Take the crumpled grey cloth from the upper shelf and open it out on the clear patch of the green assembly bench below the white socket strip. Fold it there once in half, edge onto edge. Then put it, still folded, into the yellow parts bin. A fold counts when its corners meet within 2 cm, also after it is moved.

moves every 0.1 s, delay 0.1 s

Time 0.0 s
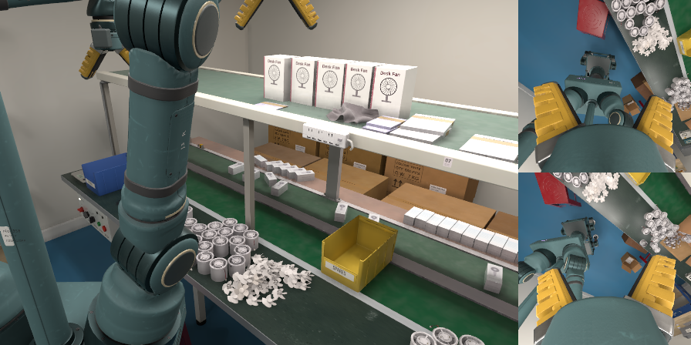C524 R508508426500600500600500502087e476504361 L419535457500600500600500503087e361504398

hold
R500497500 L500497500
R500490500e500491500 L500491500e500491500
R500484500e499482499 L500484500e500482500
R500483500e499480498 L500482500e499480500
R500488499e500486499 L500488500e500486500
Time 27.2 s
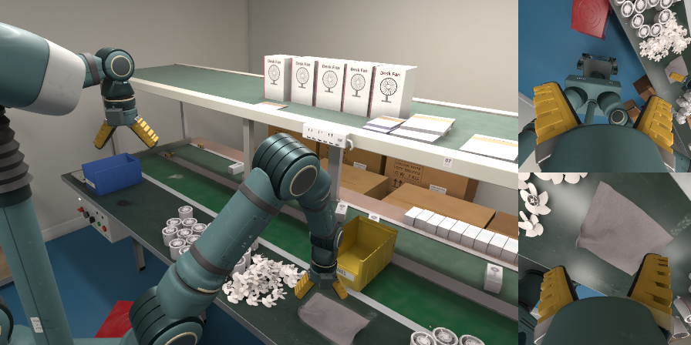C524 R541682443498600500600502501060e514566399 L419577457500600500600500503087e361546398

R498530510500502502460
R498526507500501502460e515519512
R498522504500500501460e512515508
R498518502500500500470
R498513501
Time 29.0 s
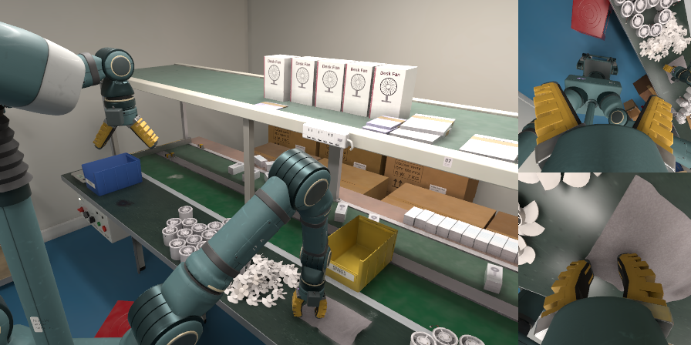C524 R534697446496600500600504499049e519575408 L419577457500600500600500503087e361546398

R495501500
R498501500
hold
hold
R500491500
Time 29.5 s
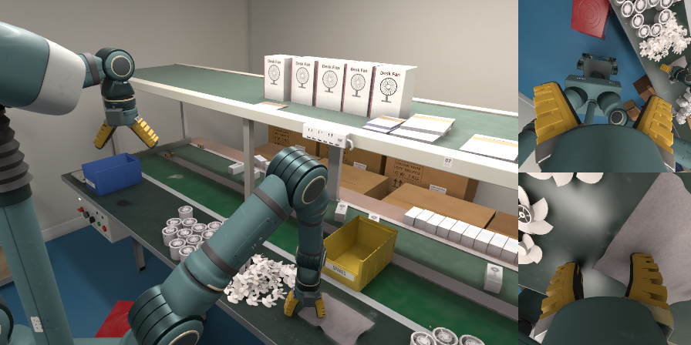C524 R532697446496600500600504499062e519575409 L419577457500600500600500503087e361546398

R501480499500501500500
R507473495500506500500
R512473491500511500500
R517477488500515500500
R519482485499516499500
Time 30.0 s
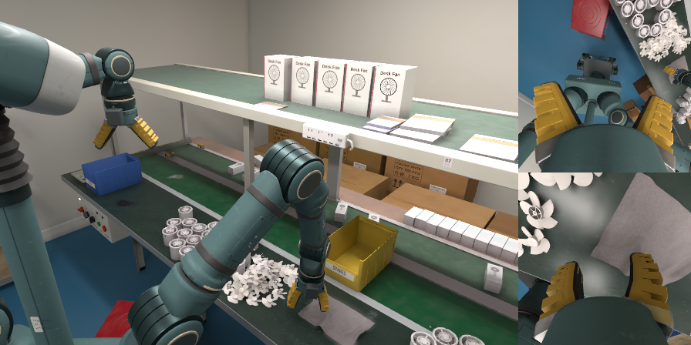C524 R535687444496600501599504488062e515567401 L419577457500600500600500503087e361546398

R520486485499517499500
R520486485500517499500
R520486485500517499500
R520485485499517499500
R520486485499517499500
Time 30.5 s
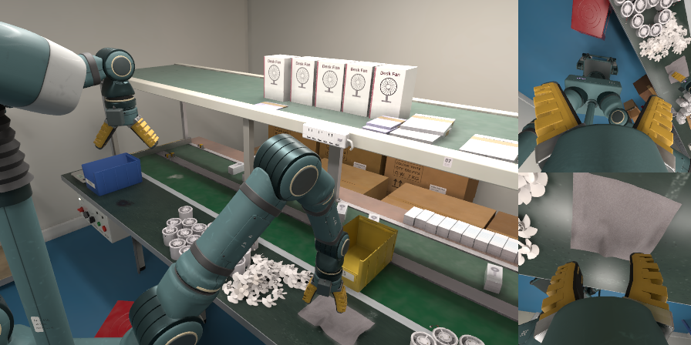C524 R546679436498600501591502459062e512563395 L419577457500600500600500503087e361546398

R520486486500516499500
R516489488500514499500
R512491491499510499500
R507495495499505499500
R503498498500502500500
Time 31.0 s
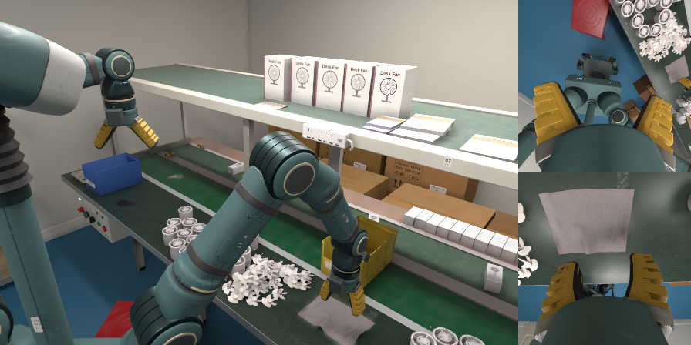C524 R554673430500600500579500438062e511561393 L419577457500600500600500503087e361546398

hold
hold
R507511500500501500468
R515522499500503500500
R521530498501505501500
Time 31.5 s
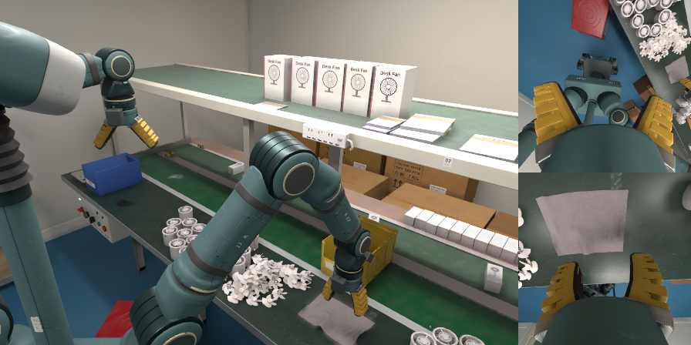C524 R556675429500600500577500437062e514565394 L419577457500600500600500503087e361546398

R523532498501505501500
R522532498501505501500
R519529499501504500500
R512525500501503500500
R506521500
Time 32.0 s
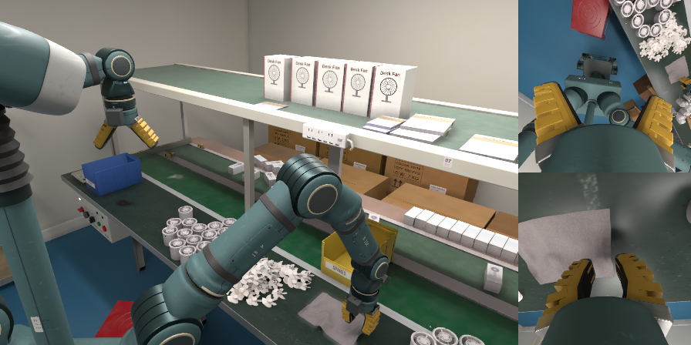C524 R567691429498600502572503430031e525577399 L419577457500600500600500503087e361546398

R502515500
R500511500
hold
hold
hold
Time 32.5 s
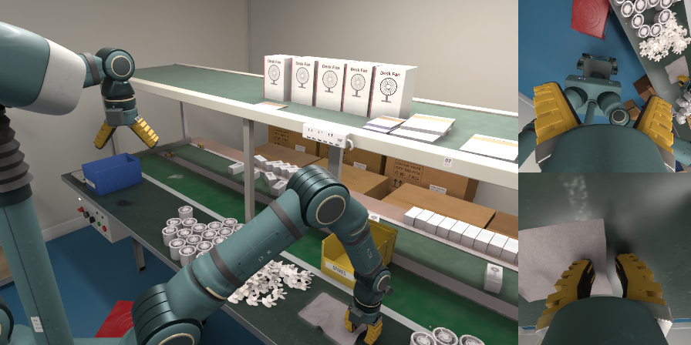C524 R568697429498600502571503430031e527580400 L419577457500600500600500503087e361546398

R500501500
hold
R500502500
hold
hold
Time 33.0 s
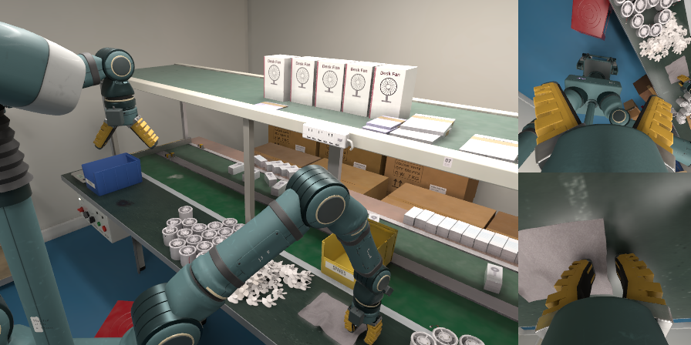C524 R568697429498600502571503430031e527581400 L419577457500600500600500503087e361546398

hold
R500502500500500500468
hold
hold
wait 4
R500502500
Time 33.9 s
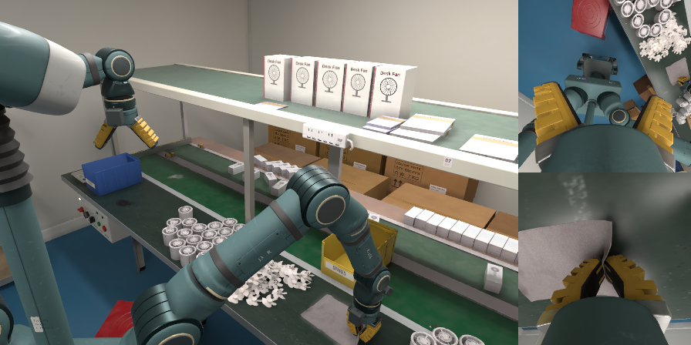C524 R568698429498600502571503430000e528581400 L419577457500600500600500503087e361546398

hold
hold
hold
hold
R495492504497500497500
R491481509493500494500
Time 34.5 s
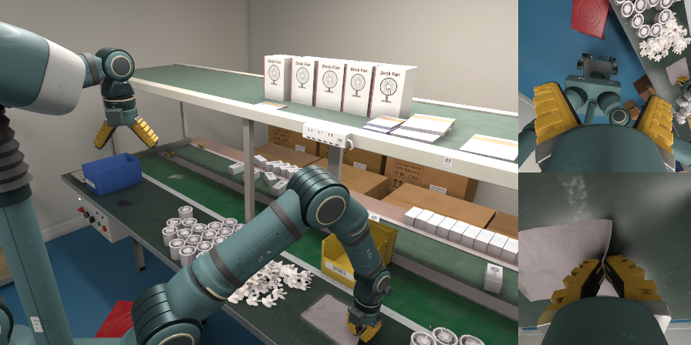C524 R568697429499600501571501430000e527580401 L419577457500600500600500503087e361546398

R486473515491500491500
R484472516489500489500
R482476518488500488500
R480481520487500488500
R479488521486500487500
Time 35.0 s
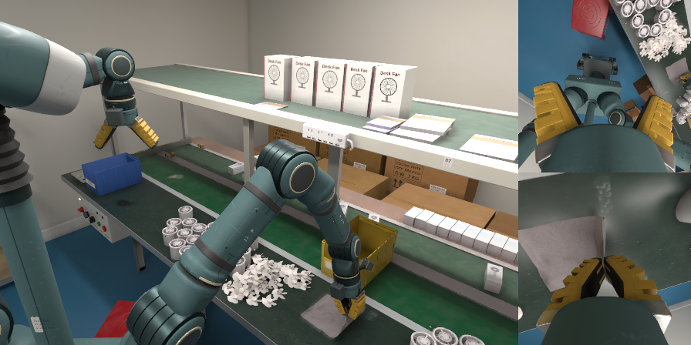C524 R559684438519597482569474432000e510570414 L419577457500600500600500503087e362546398

R480496521486500487500
R479503522486500487500
R479508522487500487500
R481511519488500487500
R483514517489500489500
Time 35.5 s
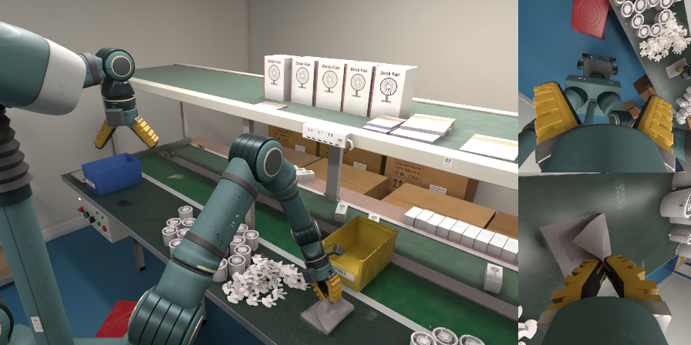C524 R548686449540582460559443442000e496575434 L419577457500600500600500503087e361546398

R486515515491500491500
R488516512493500493500
R491513509495500494500
R493510507496500496500
R496506504498500498500
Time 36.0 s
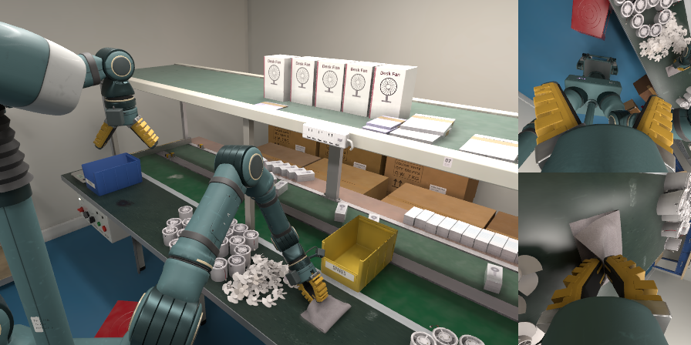C524 R542692455550571451551430450000e487585447 L419577457500600500600500503087e361546398

hold
hold
hold
hold
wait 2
R500500500500500500531
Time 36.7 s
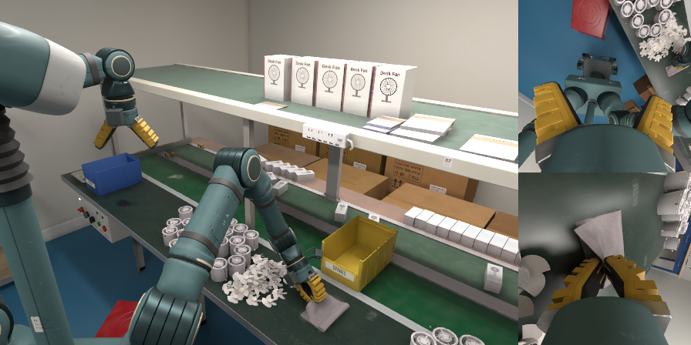C524 R542693455551571451550429450000e487586448 L419577457500600500600500503087e361546398

R500499500
R500498500
R499496501
R498495502500500501500
R496493504503500504500
R496489504507500507500
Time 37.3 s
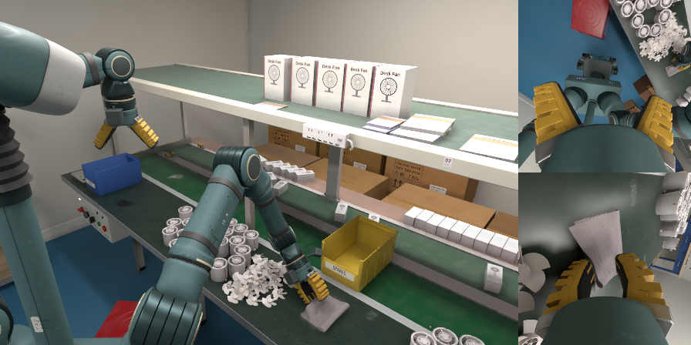C524 R541692455550571451551430450032e487584446 L419577457500600500600500503087e361546398

R497487501511500510500
R499487496512500512500
R502488491512500512500
R504489488512500512500
R505490485512500512500
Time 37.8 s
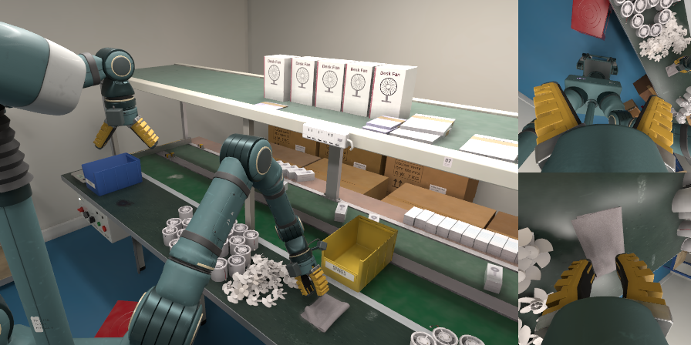C524 R540685454535588466563452439032e496572430 L419577457500600500600500503087e361546398

R506490483512500513500
R506490484512500512500 L500500500
R506490484512500512500
R506490483512499513500
R506490484511499512500
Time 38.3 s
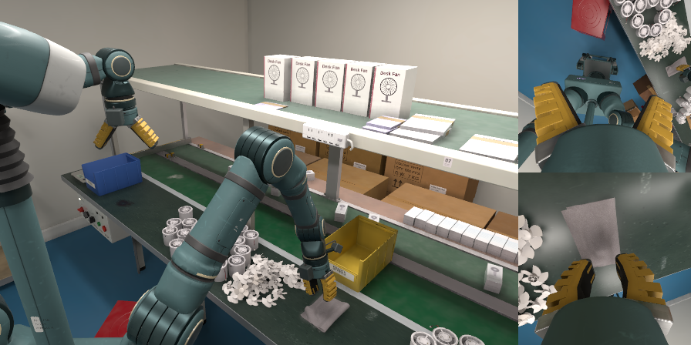C524 R543680445513598487571481432032e506564410 L419577457500600500600500503087e361546398

R505491487510500510500
R503494491507500507500
R502497495504500504500
hold
hold
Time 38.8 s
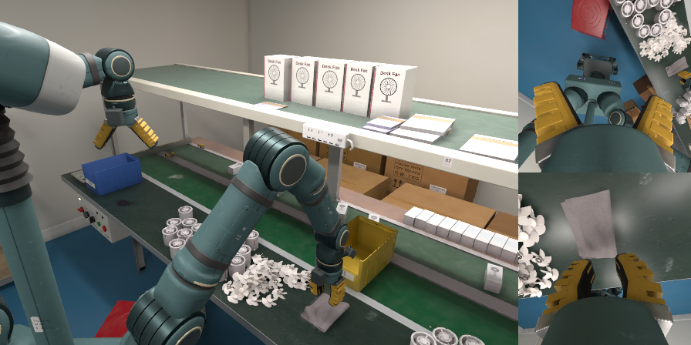C524 R545676440500600500572500431032e508562401 L419577457500600500600500503087e361546398

hold
R498501501500494500500
R497503502500488500500
R495505503500485500500
R494506504500483500500
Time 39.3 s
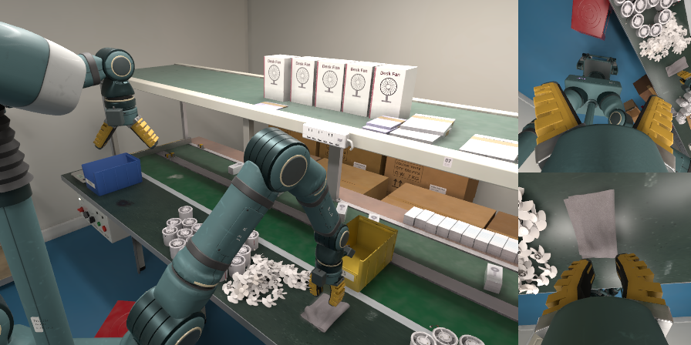C524 R545677441500600500579500439032e509563402 L419577457500600500600500503087e361546398

R494506503500482500500
R495506503500482500500
R495505504500482500500
R495505504500482500500
R494506504500482500500
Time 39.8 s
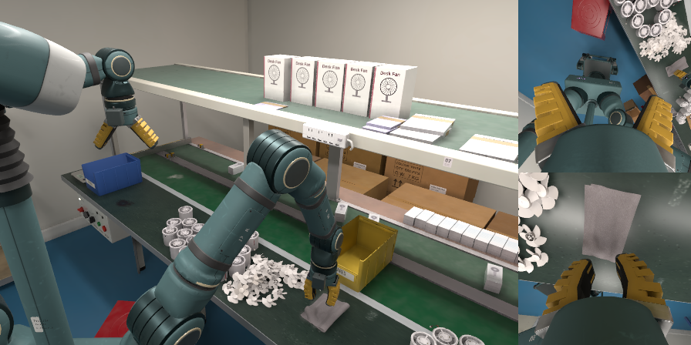C524 R541680443500600500595500468032e510564403 L419577457500600500600500503087e361546398

R495506503500483500500
R495506503500483500500
R494505503500482500500
R494505503500482500500
R494505504500482500500
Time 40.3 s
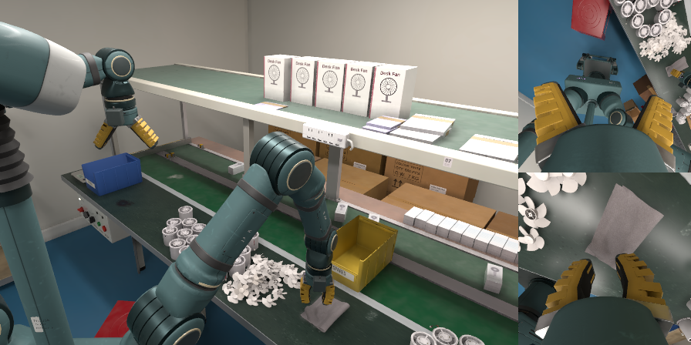C524 R539683444500600500600500500032e511566404 L419577457500600500600500503087e361546398

R495506504500482500500
R495506503500483500500
R495506503500482500500
R494505503500483500500
R495504503500485500500
